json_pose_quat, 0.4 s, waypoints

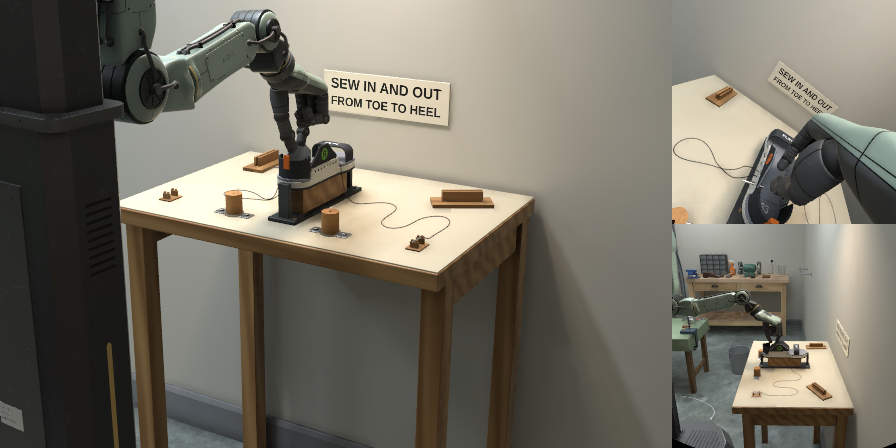R 541 50 942, 9 0 -100, 100 -2 9, 4, tips 20 37 149, 22 69 150, 8 53 89, -14 48 80. Base. Camera -889 -977 1380, 79 52 -33, 55 -83 1
{"arm": {"position": [0.541, 0.050, 0.942], "rotation": [0.035, 0.713, 0.700, 0.032], "gripper": 0.004, "thumb": [0.020, 0.037, 0.149], "index": [0.022, 0.069, 0.150], "middle": [0.008, 0.053, 0.089], "ring": [-0.014, 0.048, 0.080]}, "base": [0.000, 0.000, 0.000]}

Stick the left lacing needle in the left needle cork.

{"arm": {"position": [0.537, 0.078, 0.958], "rotation": [0.110, 0.712, 0.692, -0.039], "gripper": 0.000, "thumb": [0.020, 0.042, 0.149], "index": [0.022, 0.071, 0.150], "ring": [-0.014, 0.048, 0.079]}}
